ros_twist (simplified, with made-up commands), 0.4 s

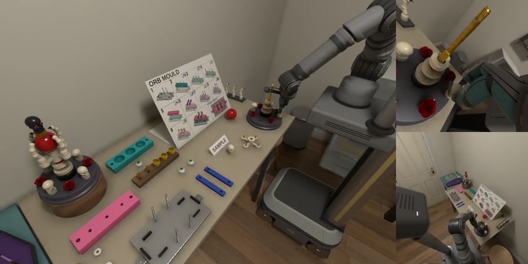R 288 188 886, 0 0 -100, 8 -100 0, 9, tips 12 24 104, 13 55 105, 5 38 53. Base. Camera 83 1041 1400, 49 -59 -64, -77 -64 0

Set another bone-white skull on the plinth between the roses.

twist: {linear: {x: 0.005, y: 0.001, z: -0.016}, angular: {x: 0.01, y: 0.03, z: -0.09}}
gripper: {position: 0.000}
thumb: {thumb_x: 0.000, thumb_y: 0.000, thumb_z: 0.000}
index: {index_x: 0.000, index_y: 0.000, index_z: 0.000}
middle: {middle_x: 0.000, middle_y: 0.000, middle_z: 0.000}
cmd_vel: {linear: {x: 0.000, y: 0.000}, angular: {z: 0.000}}
